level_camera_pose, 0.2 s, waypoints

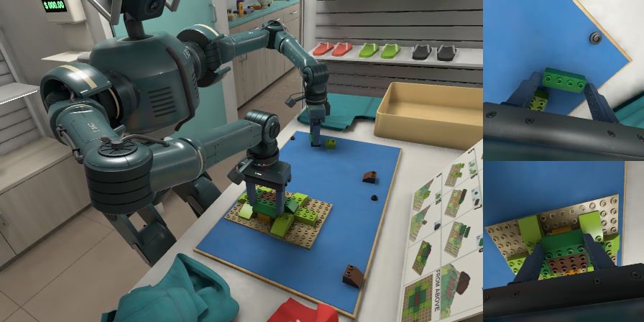R 16 485 569, 0 100 2, -85 0 52, 62. L 203 506 932, 1 100 -1, 7 0 100, 73. Base. Camera 543, -5 53 85, 100 9 0
R504621392500600502415500552062 L551627483501600499507500600073 B500500500

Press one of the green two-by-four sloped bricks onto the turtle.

R504623392500600502415500552053 L551628483501600500507500600072
